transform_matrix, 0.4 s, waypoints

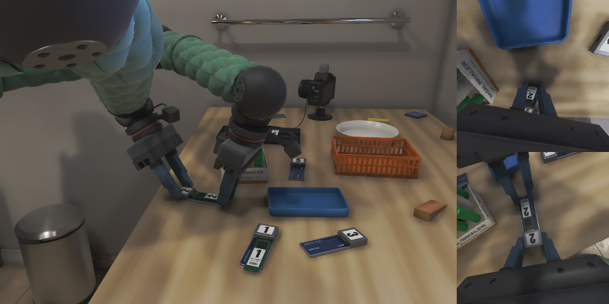R 597 224 18, 49 -17 -86, -33 -94 0, 34. L 689 194 19, -28 9 -95, -36 -93 2, 21. Base. Camera 723 -441 359, -4 93 -37, 100 4 -2
right matrix: 0.808 -0.331 0.487 0.597 -0.284 -0.943 -0.171 0.224 0.516 0.000 -0.856 0.018; gripper: 0.034
left matrix: 0.891 -0.355 -0.284 0.689 -0.343 -0.935 0.092 0.194 -0.298 0.015 -0.954 0.019; gripper: 0.021
base: 0.000 0.000 0.000

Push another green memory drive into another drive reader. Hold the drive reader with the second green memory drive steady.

right matrix: 0.802 -0.334 0.494 0.600 -0.284 -0.943 -0.175 0.223 0.525 0.000 -0.851 0.018; gripper: 0.024
left matrix: 0.887 -0.359 -0.291 0.694 -0.346 -0.933 0.097 0.193 -0.306 0.014 -0.952 0.018; gripper: 0.000
